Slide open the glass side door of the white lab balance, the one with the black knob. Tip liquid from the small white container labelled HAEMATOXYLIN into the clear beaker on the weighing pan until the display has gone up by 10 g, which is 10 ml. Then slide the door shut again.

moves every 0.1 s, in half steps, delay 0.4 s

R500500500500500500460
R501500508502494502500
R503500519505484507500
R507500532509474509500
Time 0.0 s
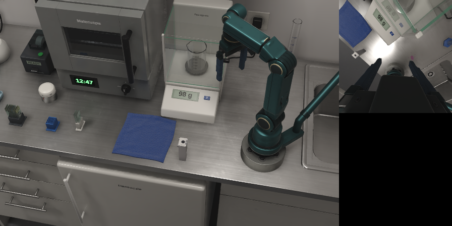C550 R544765510500600500584500554080

R512500540512464512500
R515500547514460514500
R516500549514458514500
R517502547516458515500
R515502547516456515500
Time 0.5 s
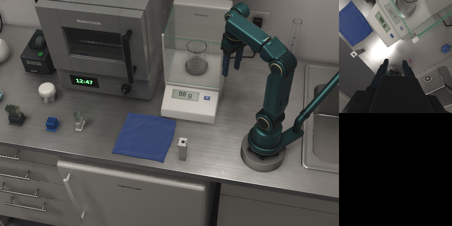C550 R544765513496600503578501562040

R513504545518456515500
R513502547518456515500
R509504546520458513500
R505504545520458513500
R500504538518462513500
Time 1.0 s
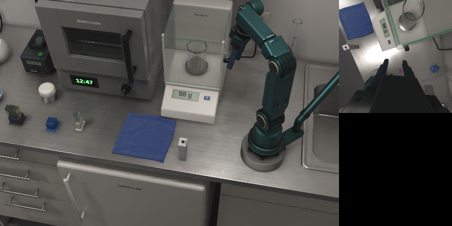C550 R547765523482598510556502583040

R497504532515468510500
R495502521511478506500
R496502512
hold
hold
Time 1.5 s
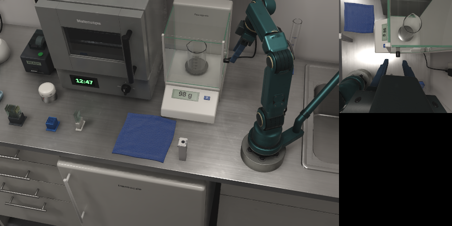C550 R548766532468594515529494596040

hold
R494518501500500500494
R487538504
R483550507
R483550507
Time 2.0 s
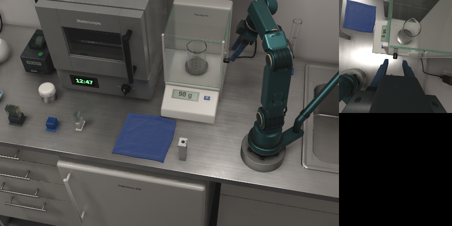C550 R548766534466592516522491597040

R487538506
R491526505
R493514503
hold
hold
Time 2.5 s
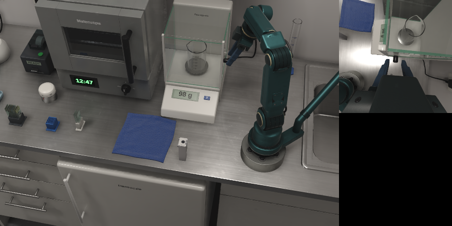C550 R545774536466593516522491597034

R500500500500500500479
hold
hold
R500500500500500500496
hold
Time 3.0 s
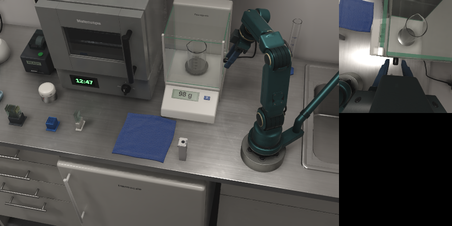C550 R544777536466592516522491597016

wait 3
R504500513
R507500530
R515500557
R520500580
R523500595
R525500599
R522500589
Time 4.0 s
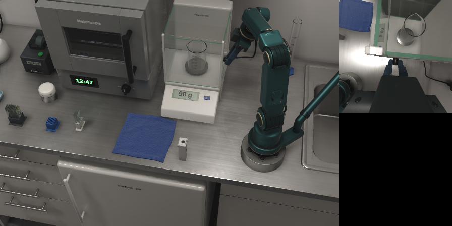C550 R545777538465593516521492597015

R517500572
R512500553
R508500536
R506500523
R503500517
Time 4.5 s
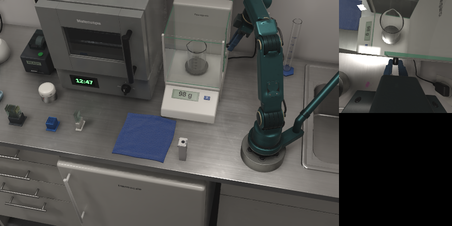C550 R549777556465593514521493597015

hold
hold
hold
hold
R500500500500500500500
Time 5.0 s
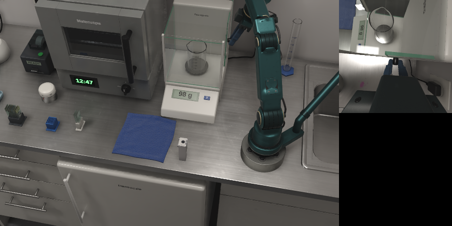C550 R550777562465593515521492597015

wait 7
R500500500500500500521
hold
hold
hold
R500494498
R509476497504498499500
R518456491509494497500
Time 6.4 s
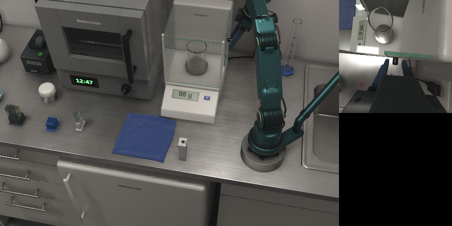C550 R550777562465593515521492597036

R527440468513482492500
R528438442516472488500
R520454412512462486500
R507476392504456488500
R491502375493454491500
R483518366485454494500
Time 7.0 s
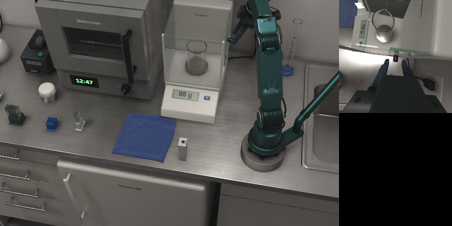C550 R552771561466592517518488598036

R473532362478456497500
R467538363474456500500
R459542366473458504500
R451544373473458506500
R442546381477456506500
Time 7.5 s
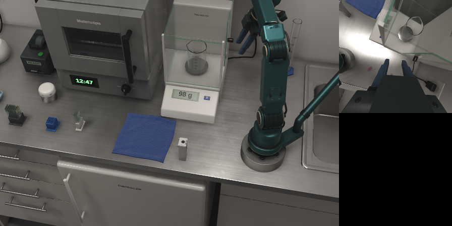C550 R553767536469595508484487598036

R434546392479454507514
R424548403482454509500
R417548412486454512500
R414550419488454512500
R413550425490454513500
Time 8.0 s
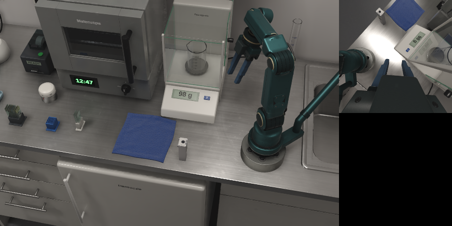C550 R545775511468594484457501590036

R418552432490454511500
R423552437490454511500
R430552446490454511500
R432554455490452511500
R433558461490452511500
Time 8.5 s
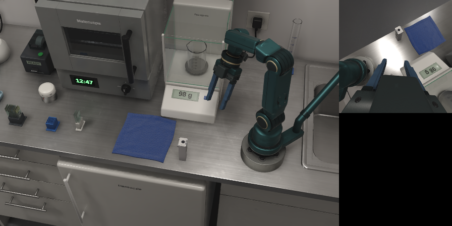C550 R529785493471589465429505570050

R435558465490456511500
R442554471490462511500
R453544476493470509500
R470528485
R485514494
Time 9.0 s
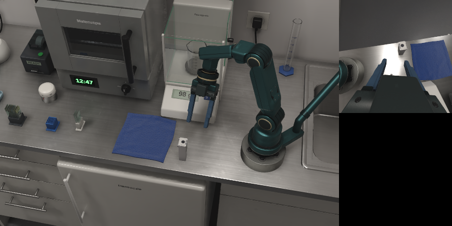C550 R514796481481584450409504541050

hold
hold
hold
R498502498500500500497
R496518487
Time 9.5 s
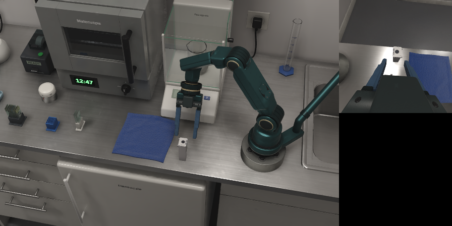C550 R506804477487581442402500522050

R492538474
R492552462
R490556460
R493548467
R494536475
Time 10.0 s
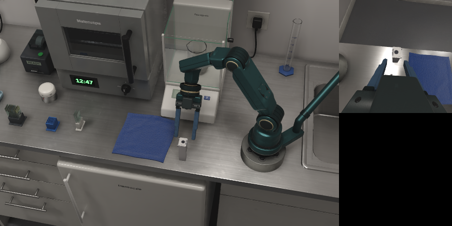C550 R505806475487581443402500522047

R498520486
hold
hold
R500500500500500500474
hold
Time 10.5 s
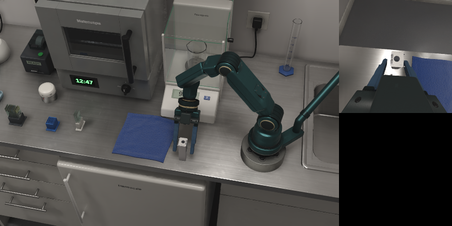C550 R503816468487581442402500522047

hold
R500500500500500500495
hold
hold
R497484506500510500500
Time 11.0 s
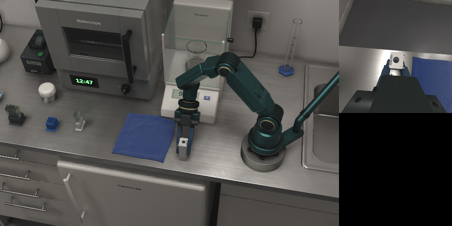C550 R503816468487581442402500522024

R494466511500520502500
R496452526500532502500
R502450539502540500500
R511450548504546499500
R520454552509548497500
R528458553511548498500
R534462552512546498500
R539464551512546500500
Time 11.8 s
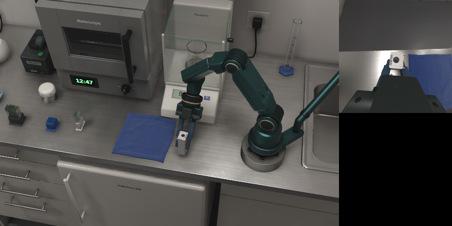C550 R503810471478581445407499537024

R541464549514546500500
R545466548514548500500
R545466548514548502500
R545468548514548502500
R545468546514546502500
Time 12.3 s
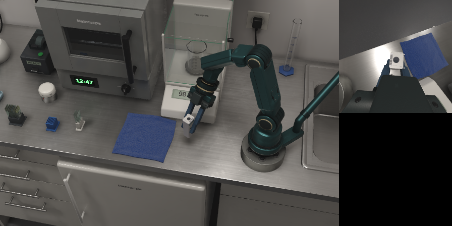C550 R508801483462584462426496567024

R547468546514546502500
R549470546514546504500
R551470547514546504500
R551472547514546504500
R553474547514546504500
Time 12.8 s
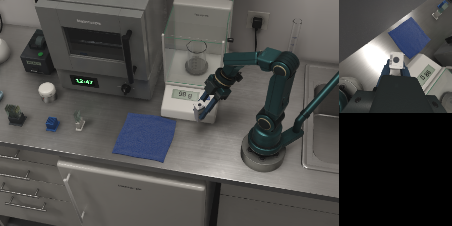C550 R518793493451586487453487587024

R553476547514548504500
R555476549515548504500
R555476551515546506500
R552474555515546506500
R552474557515546506500
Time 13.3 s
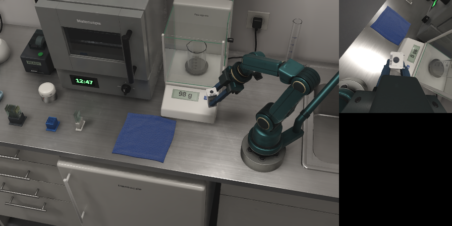C550 R528787503448584513486477596024

R549472560517546507500
R547472564517546509500
R541470571518544511500
R536468577518544513500
R529466584520542517500
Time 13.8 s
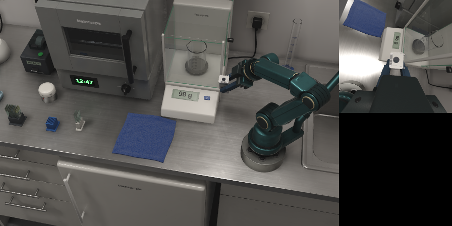C550 R539782514453579539520467592024

R521464586521538522500
R508466578521530524500
R498470562519520523500
R494480540
hold
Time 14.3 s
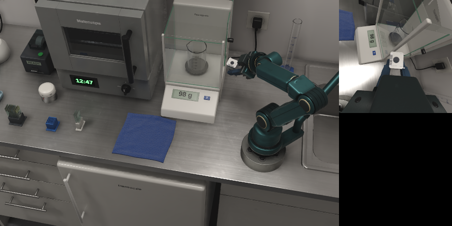C550 R547775529463569562551459576024

R499496506
hold
hold
hold
R495494507505502505500
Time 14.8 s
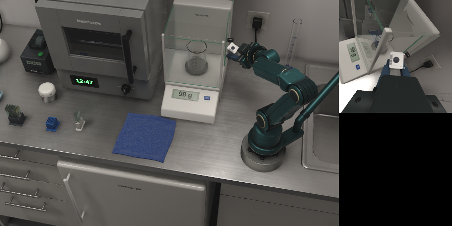C550 R548770541464557574566460563024

R489488517506502511500
R484484524510502516500
R479482529509504520500
R470484534508506526500
R463486541505506531500
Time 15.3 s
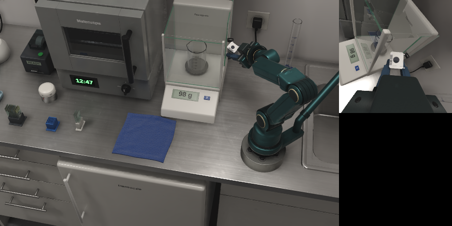C550 R547769542464555575567460562024

R460488546504500527500
R462488547505490521500
R468492535507478507500
R473500520509468497500
R479508507510464489500
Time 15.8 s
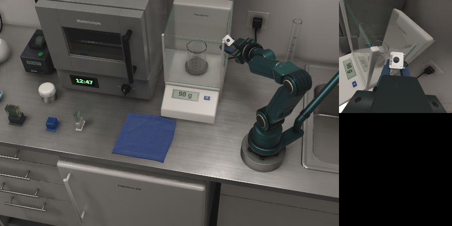C550 R541766549458544579575469558024

R484510499512464488500
R484504499520468489500
R483498503526472490500
R482496509532476493500
R482496513533480493500
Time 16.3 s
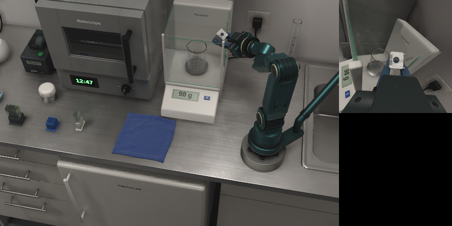C550 R535765555444539573565467568024

R477500517535482495500
R475504520537484494500
R472508526538486492500
R469510531536486488500
R462508533535484485500
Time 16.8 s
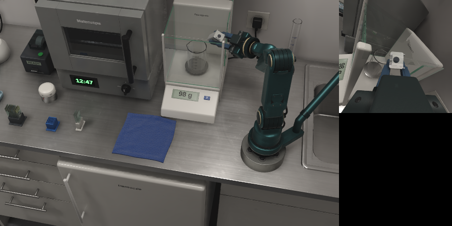C550 R532765556432529568549449571024

R455506527533484483500
R449502518533482483500
R446498510531482483500
R448498508529480480500
R452500509528480478500
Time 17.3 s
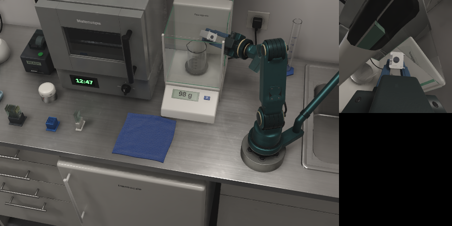C550 R525767562426516565537429560024

R457504515526482476500
R463504518526484476500
R475504516524486479500
R488500510522490487500
R497500506519494495500
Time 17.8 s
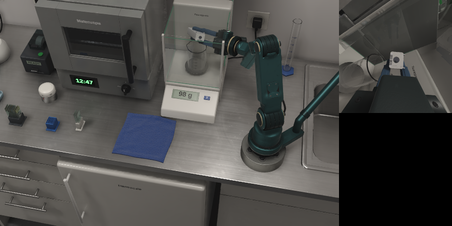C550 R514767564419513557518413546024

R502498502516496499500
hold
hold
R500500500502500500500
hold
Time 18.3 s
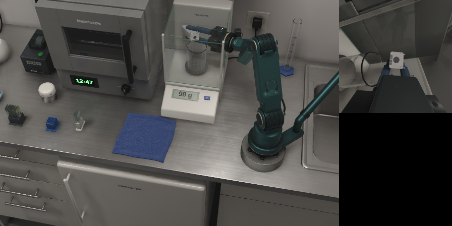C550 R510767567416513553505405531024

hold
hold
hold
hold
R500498500504498499500
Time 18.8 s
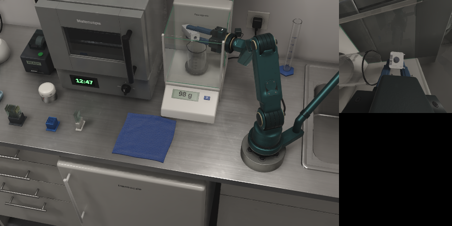C550 R510767567416511553505404528024

R500498500508498499500
R500498500508498499500
R500498500506500501500
hold
hold
